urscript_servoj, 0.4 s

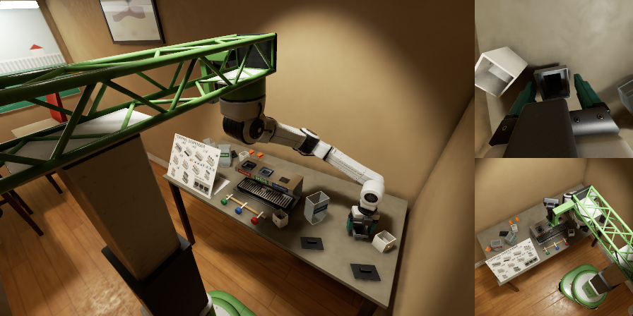R joints 11 61 104 69 -66 -68 64, 617 -396 46, 0 0 -100, -46 89 0, 78. Torso joints 596. Base. Camera -172 -393 890, 63 55 -55, 61 -79 -8
servoj([0.1881, 1.0641, 1.8223, 1.2035, -1.1512, -1.1799, 1.1237])
rq_move(43)
set_torso([0.596])
set_base([0.000, 0.000, 0.0000])

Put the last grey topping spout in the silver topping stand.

servoj([0.1886, 1.0635, 1.8221, 1.2023, -1.1514, -1.1795, 1.1245])
rq_move(127)
set_base([0.000, 0.000, -0.0001])
